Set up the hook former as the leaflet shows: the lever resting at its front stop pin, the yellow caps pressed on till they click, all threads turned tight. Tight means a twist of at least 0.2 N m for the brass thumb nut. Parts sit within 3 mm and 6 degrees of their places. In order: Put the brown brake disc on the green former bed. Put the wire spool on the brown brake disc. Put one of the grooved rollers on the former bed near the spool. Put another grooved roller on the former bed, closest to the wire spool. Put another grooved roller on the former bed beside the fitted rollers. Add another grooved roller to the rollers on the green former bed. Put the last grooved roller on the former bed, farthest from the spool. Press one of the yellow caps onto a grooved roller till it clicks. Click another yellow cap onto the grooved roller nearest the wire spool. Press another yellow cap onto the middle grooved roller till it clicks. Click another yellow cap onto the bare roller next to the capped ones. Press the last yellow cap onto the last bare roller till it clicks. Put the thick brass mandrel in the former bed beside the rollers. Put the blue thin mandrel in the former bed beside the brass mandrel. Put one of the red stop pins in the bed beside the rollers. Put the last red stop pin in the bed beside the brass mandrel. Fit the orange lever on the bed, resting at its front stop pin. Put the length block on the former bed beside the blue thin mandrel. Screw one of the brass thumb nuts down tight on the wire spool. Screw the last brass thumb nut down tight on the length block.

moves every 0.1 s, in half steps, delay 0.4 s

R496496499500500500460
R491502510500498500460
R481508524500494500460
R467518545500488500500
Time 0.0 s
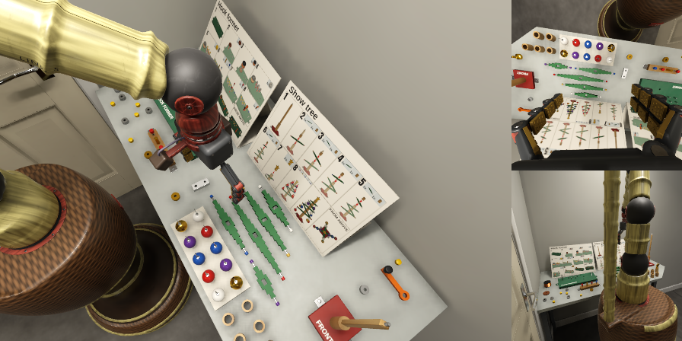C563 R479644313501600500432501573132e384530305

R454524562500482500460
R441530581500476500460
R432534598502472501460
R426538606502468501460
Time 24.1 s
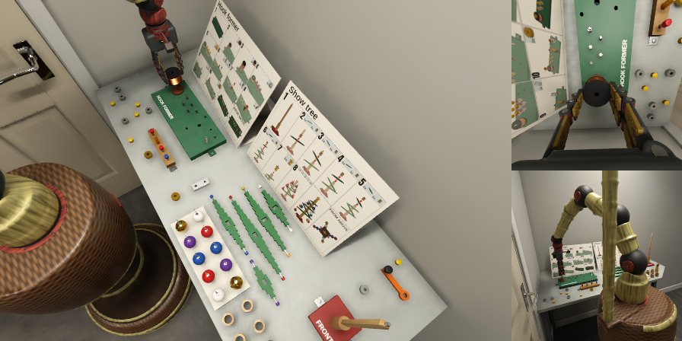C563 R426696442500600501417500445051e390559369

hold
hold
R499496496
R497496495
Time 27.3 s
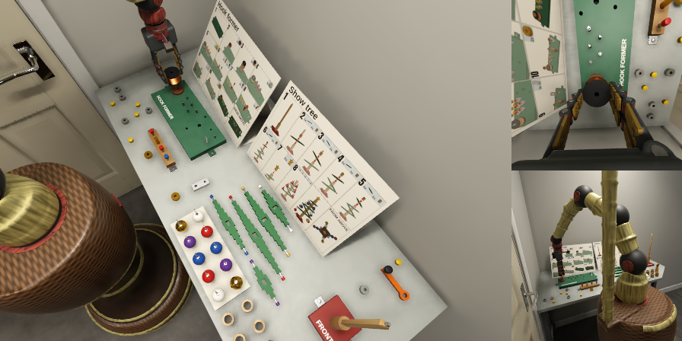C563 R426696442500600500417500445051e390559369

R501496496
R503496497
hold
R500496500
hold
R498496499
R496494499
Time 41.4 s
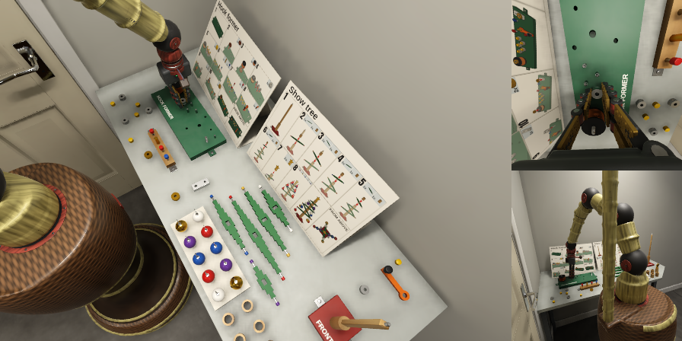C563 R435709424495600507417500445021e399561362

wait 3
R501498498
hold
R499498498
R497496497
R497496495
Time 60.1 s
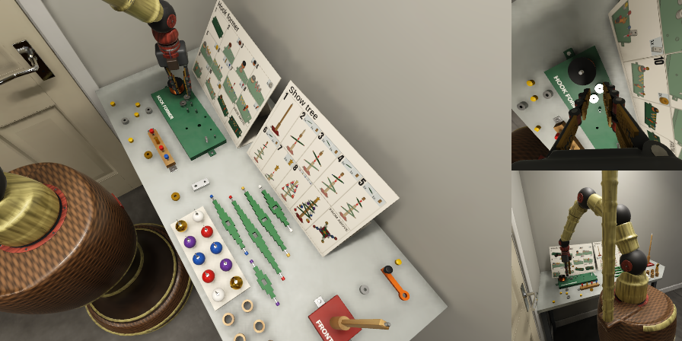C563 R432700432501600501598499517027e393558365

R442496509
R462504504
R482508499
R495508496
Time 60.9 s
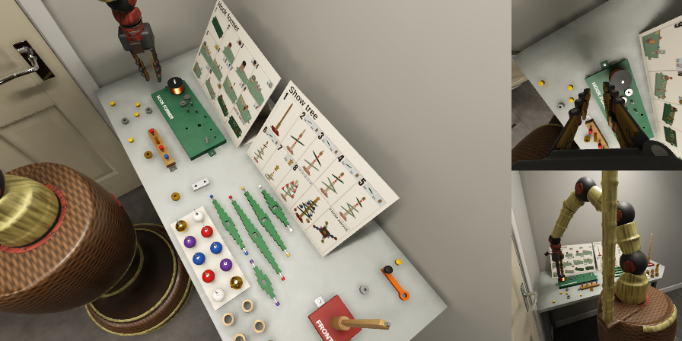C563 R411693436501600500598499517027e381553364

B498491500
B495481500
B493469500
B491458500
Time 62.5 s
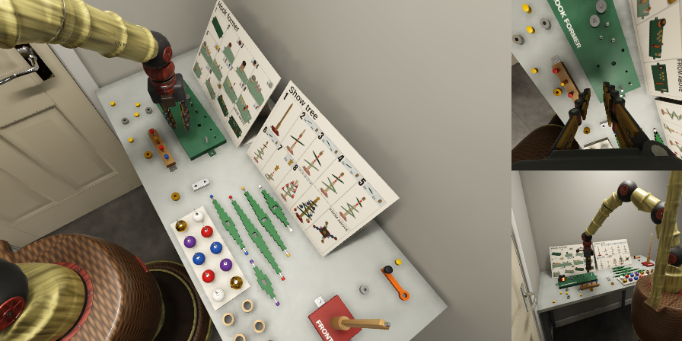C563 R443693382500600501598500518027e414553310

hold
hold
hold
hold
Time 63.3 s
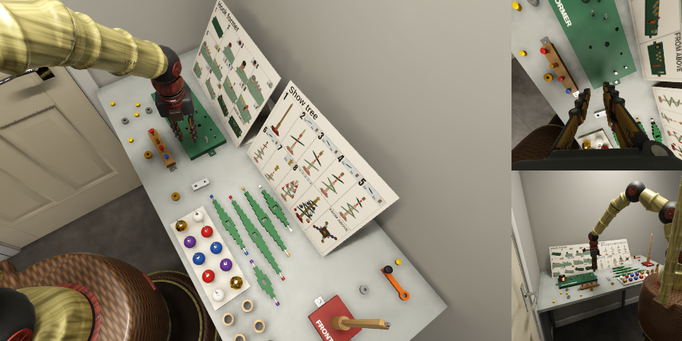C563 R448693374500600500598500518027e419553301

R486500505500488500500
R470502510500476500500
R450506522500460500500
R434510529500446500500
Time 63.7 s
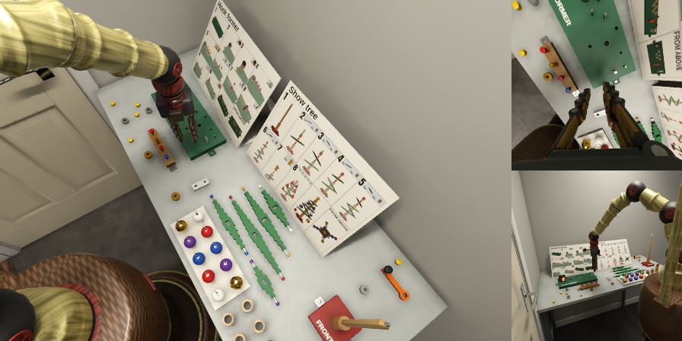C563 R447693374500600500598500518027e419553302

R417512539502432501500
R404512546502420501500
R397514548502414501500
R395516550499414502500
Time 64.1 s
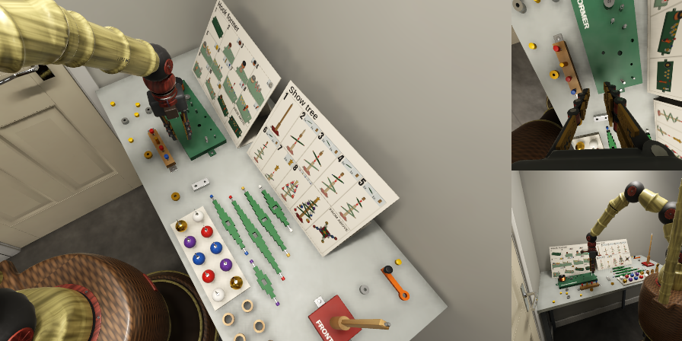C563 R438695379500600500590500544037e414554305

R395516550499414502500
R395516550501412502500
R395516550501412502500
R399514549501416502500
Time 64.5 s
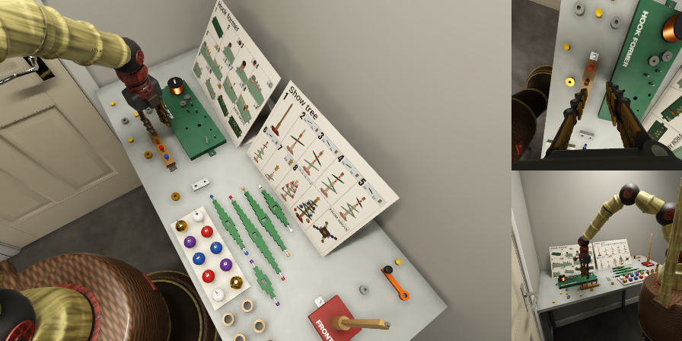C563 R417699390501600500549500587040e405559312

R412514542501426502500
R426514536501438502500
R446512524501454502500
R462510517502468501500
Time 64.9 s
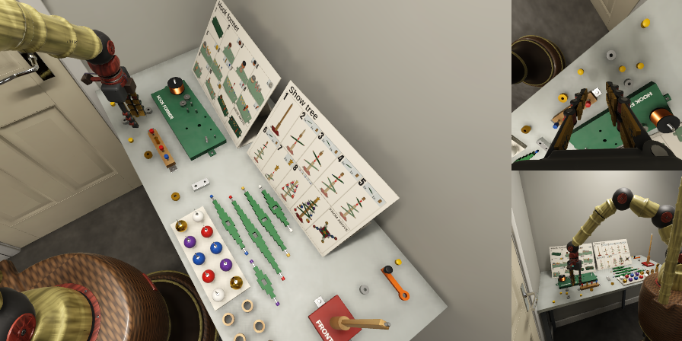C563 R395703401501600500487501599040e394565320

R479506509502482501500
R493504502
hold
hold
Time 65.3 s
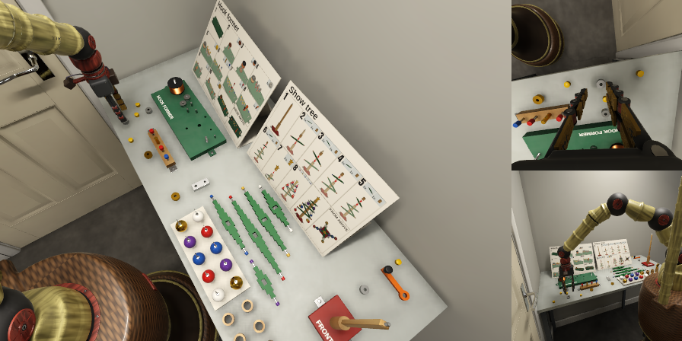C563 R382707407501600500453501588040e388571325

hold
hold
R501506498
R501516498
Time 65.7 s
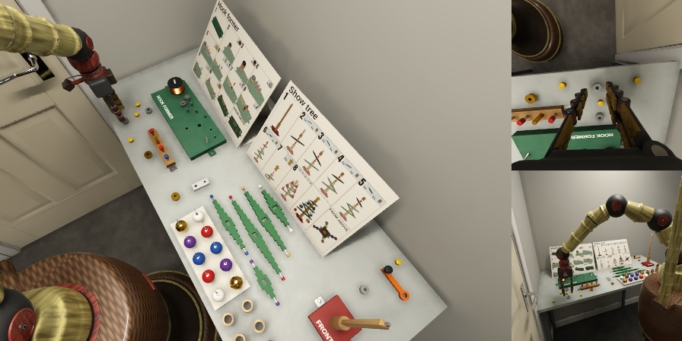C563 R381708408500600500450500587040e387572326

R501526496
R501526498502500501500
R502526499
R502522499502500501460
R501516496
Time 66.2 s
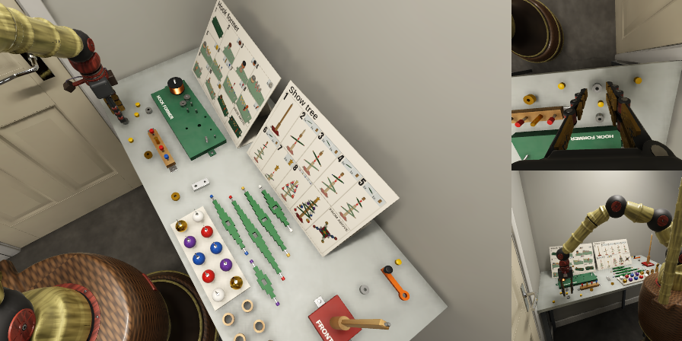C563 R381710408500600500450500587040e387574327

R501508498
R499502498
hold
hold
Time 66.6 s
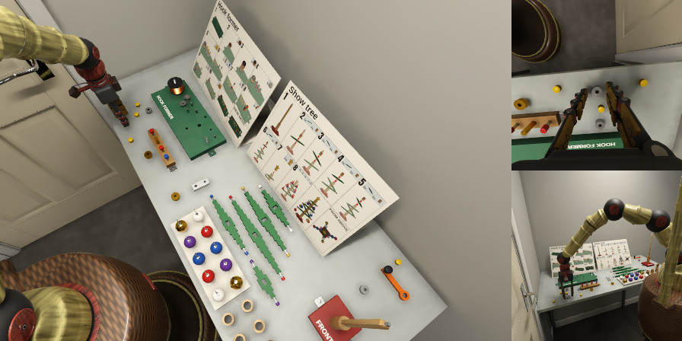C563 R382716408500600501450499587040e387577329

R501496496
hold
hold
hold
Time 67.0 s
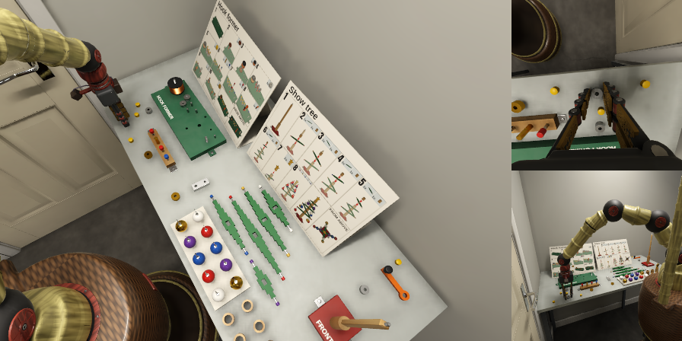C563 R381718408500600501450499587022e387577329

R501480498
R502464499500502500500
R516448502500510500500
R532446505500522500500
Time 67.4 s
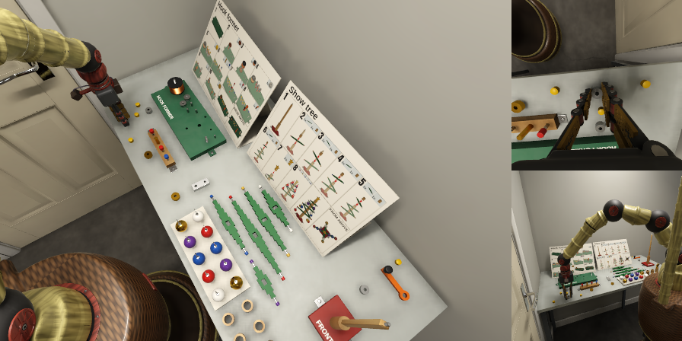C563 R382718408500600501450499587021e387577329

R553444512500534500500
R570450517500546500500
R592462521500558500500
R605472525500568500500
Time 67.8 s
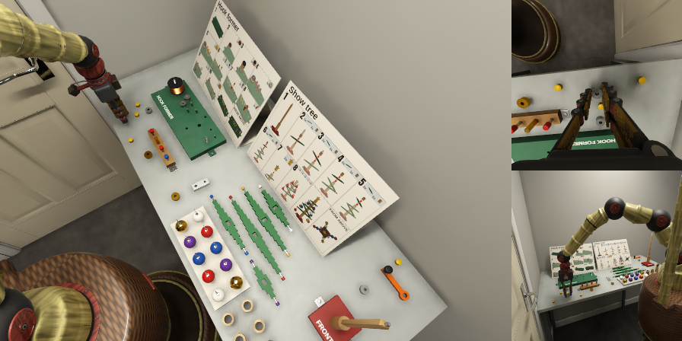C563 R384711408500600501455499589021e389573326

R611484526500574500500
R612490529501574498500
R613500527501574498500
R611502526501572498500
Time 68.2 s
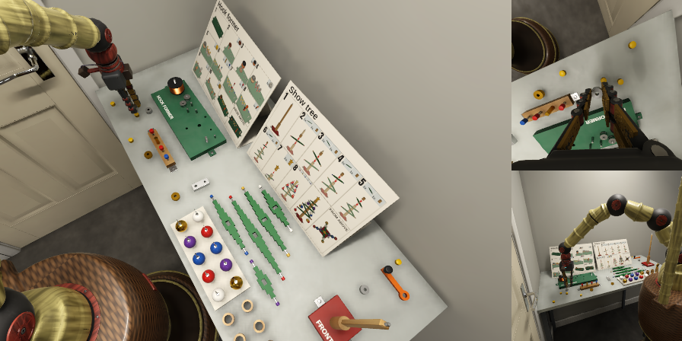C563 R400702413500600501490499599021e399571326

R598508521501564498500
R580510518501552498500
R559510512502540499500
R540508507502528499500
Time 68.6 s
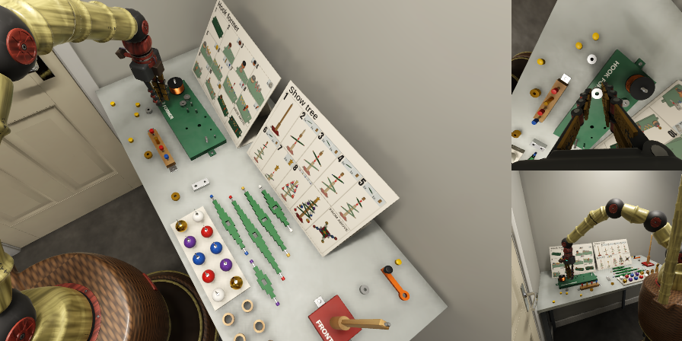C563 R424701419500600500543500590021e411577330

R522504502501516498500
R506502500
hold
hold
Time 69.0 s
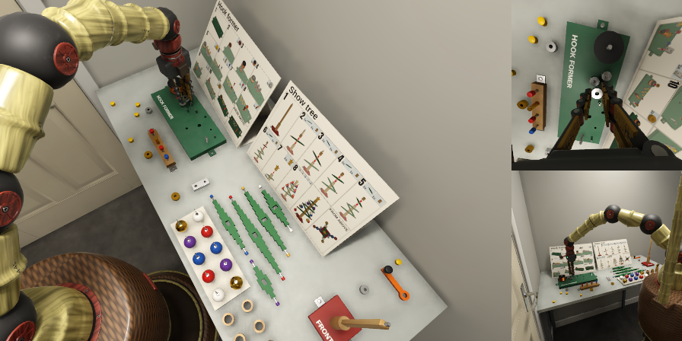C563 R440704423500600501572500569021e418583333

R499496496
hold
hold
hold
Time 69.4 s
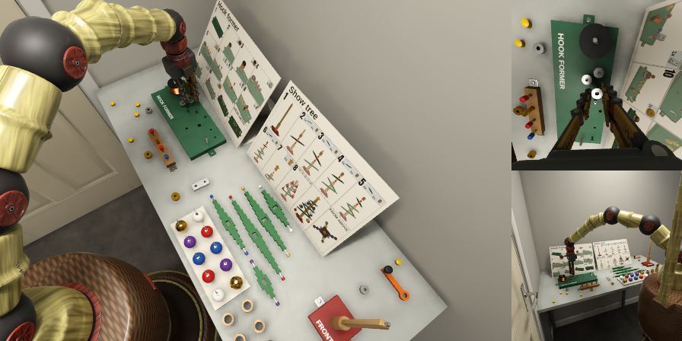C563 R442705423500600500575499566021e418584333

hold
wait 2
R499498498502500501500
R499500498
R499502498
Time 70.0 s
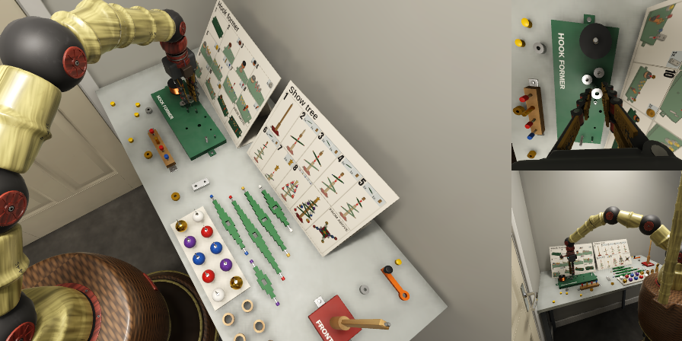C563 R442705423500600500575499566021e418584333

R501504498
R501506498
R499506498
R499504496
R499504496
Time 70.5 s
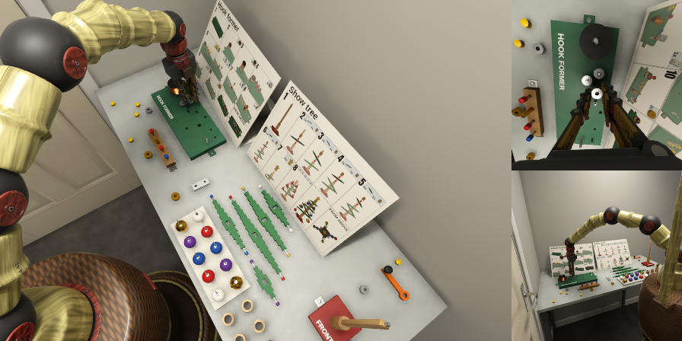C563 R442706424500600501575499566021e418585333

R501504496
R501506496
R499504498
hold
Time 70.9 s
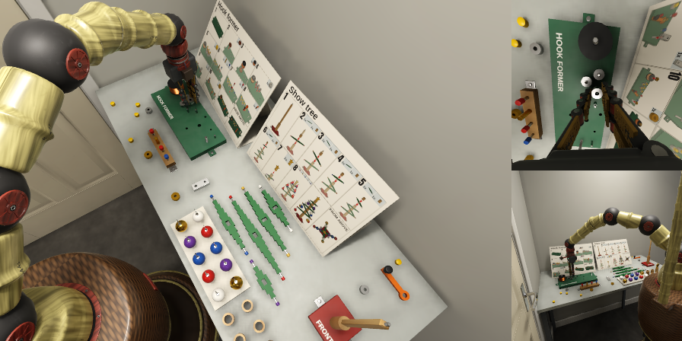C563 R442708424500600501575499566021e418586334

hold
hold
R499496496
hold
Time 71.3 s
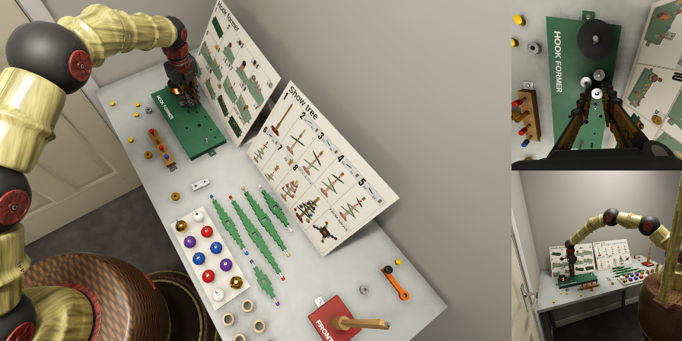C563 R442710424500600501575499566021e418587334

R501496496
hold
R502496499
R500496500
R498498499
R499498498
R499502498
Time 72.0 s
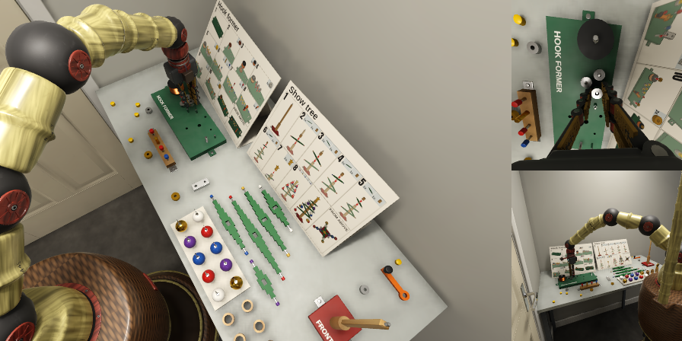C563 R442710424500600501575499566021e418587334

R499504498
R499506498
R499506498
R499504498
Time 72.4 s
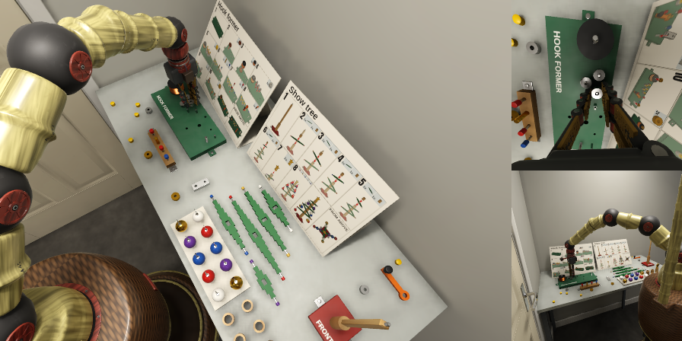C563 R442711424500600501575499566021e418587335

hold
R499498498
hold
hold
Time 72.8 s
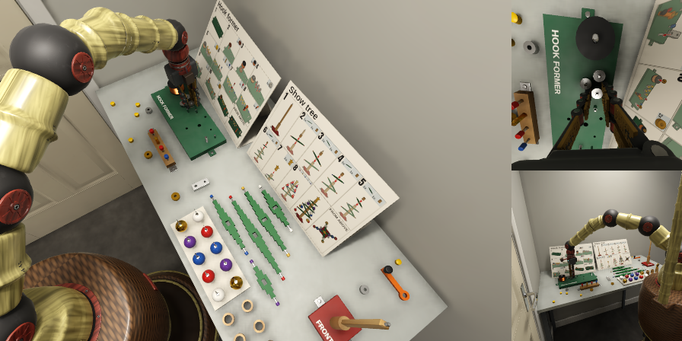C563 R442713424500600501575499566021e418589335

R499498498502500501510
R499498498502500501506
hold
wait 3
R502484494
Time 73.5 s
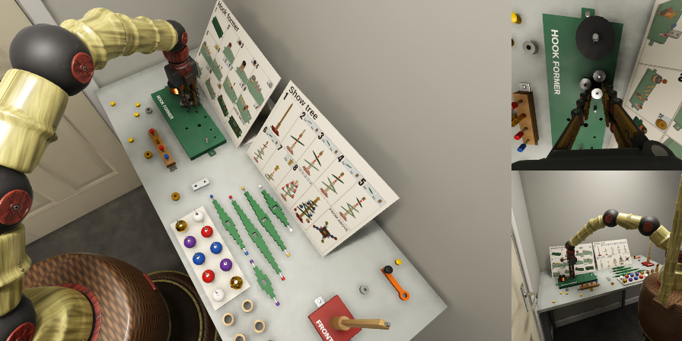C563 R442713424500600501575499566021e418588335

R501466496
R495454496500492500513
R485458496500480500500
R471468494500466500500
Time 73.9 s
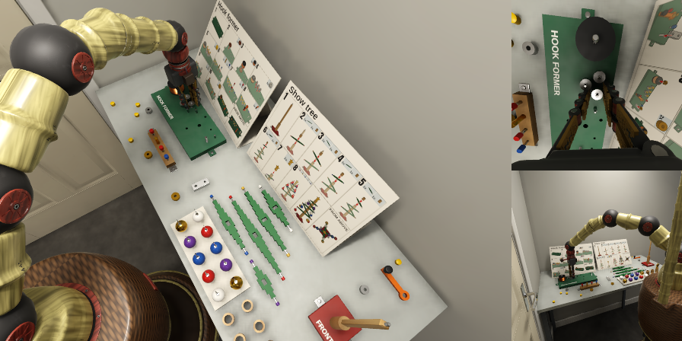C563 R441713424500600501575499566027e418588335

R458476495500452500500
R446484493500436500500
R434490492500420500500
R425494492500410500500
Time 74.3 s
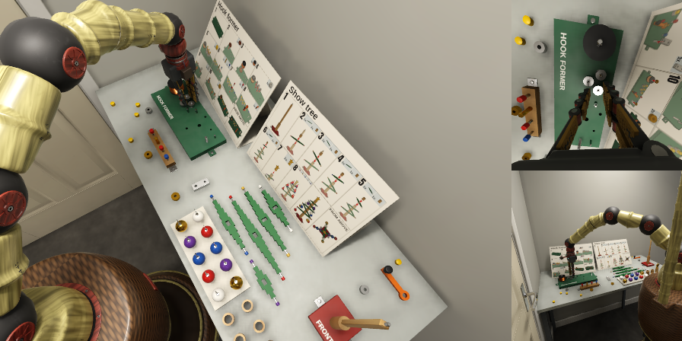C563 R439705423500600502568499573027e416583333

R422500491498408499500
R423500493500408500500
R424504491500408500500
R430506491500416500500
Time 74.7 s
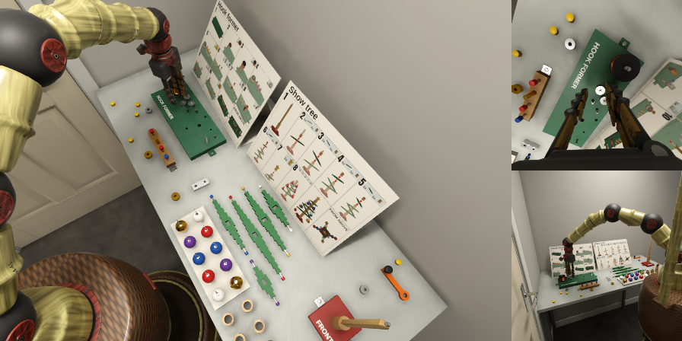C563 R427703423500600502524498597040e410579332

R440506492500428500500
R452506493500442500500
R464506494499458502500
R478506496499474502500
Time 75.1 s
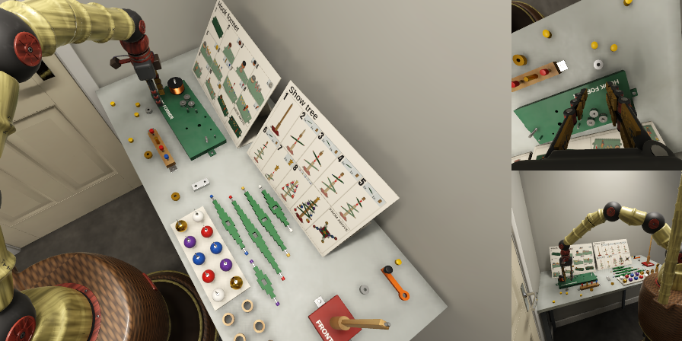C563 R411704421500600501459499591040e401578332

R493504496500488500500
R499502496
hold
R499496498
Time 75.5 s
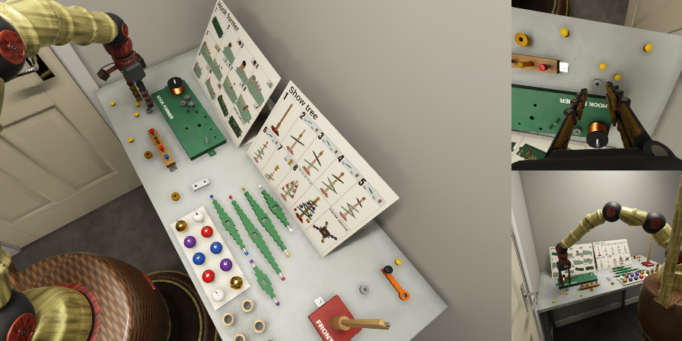C563 R401707421500600501427500569040e398579332

hold
hold
R501506496
R502516494
R502524494
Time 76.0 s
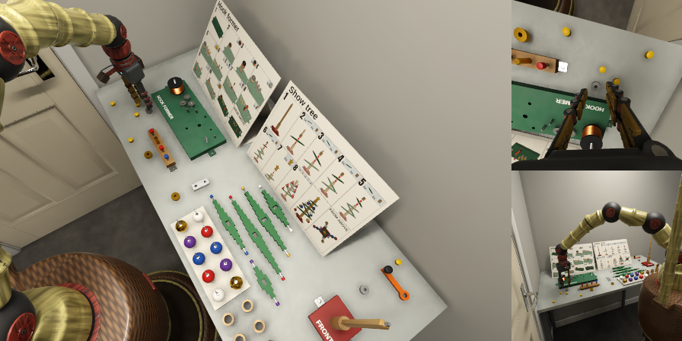C563 R401708421500600501425500567040e397579332

R499526496
R500528494
R500524494502500501460
R501516496
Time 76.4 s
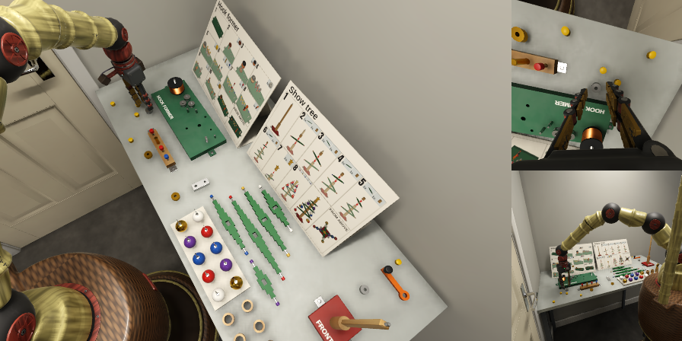C563 R401711421500600501425500567040e397581333

R501508496
hold
hold
hold
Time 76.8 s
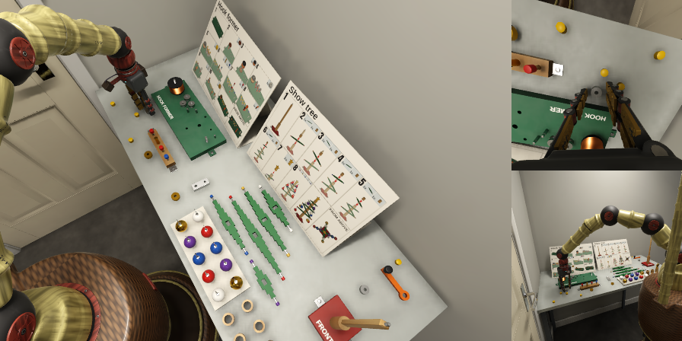C563 R401717420500600501425499567040e398584334

hold
hold
hold
hold
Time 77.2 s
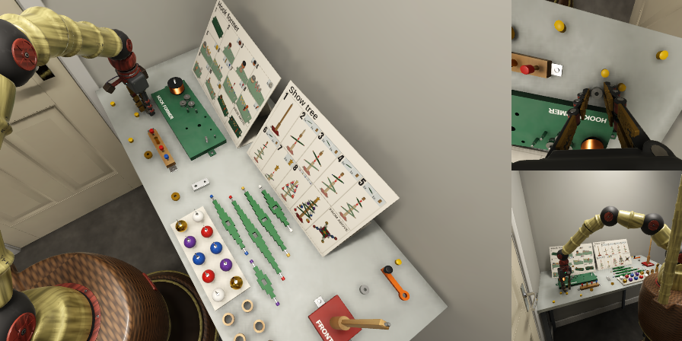C563 R401717420500600501425499567022e398584335

hold
hold
R501482498
R501466498500498500500
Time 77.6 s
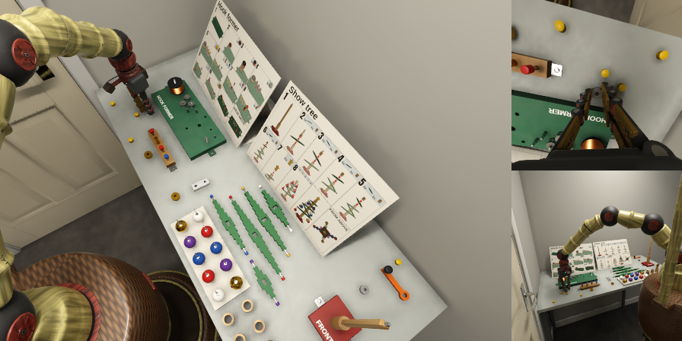C563 R401717420500600501425499567021e398584335

R511452497500490500500
R525450492500478500500
R543450493500464500500
R558454493498452499500
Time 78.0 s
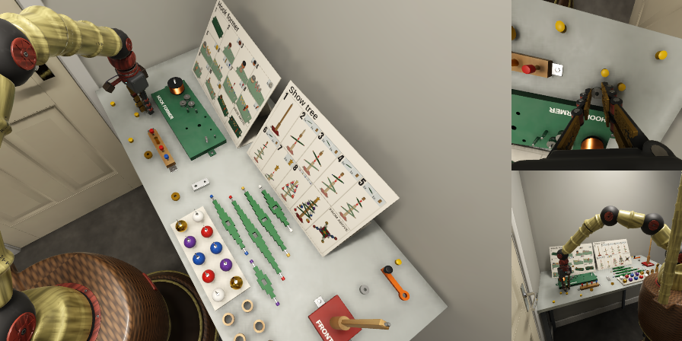C563 R401715420500600501425499566021e398583334

R572462493498438499500
R584474490500428500500
R589486487500424500500
R588494489501424498500
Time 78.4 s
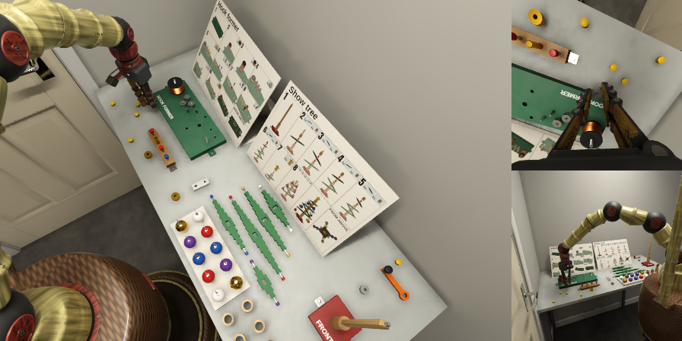C563 R409705419500600501411499546021e402577331

R577502490501432498500
R563508490501444498500
R546510492501458498500
R533508494501470498500
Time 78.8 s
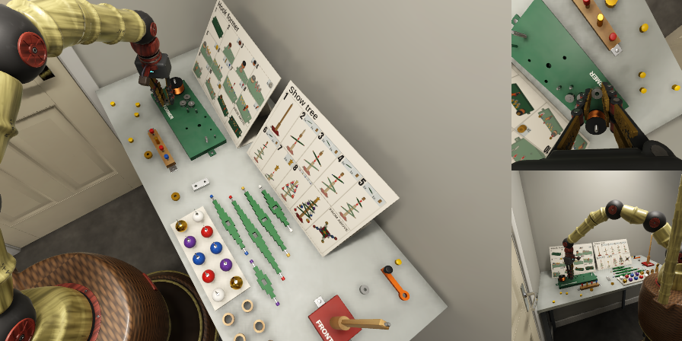C563 R428702418500600501400500494021e411576329

R518506495500484500500
R505504495500494500500
hold
hold
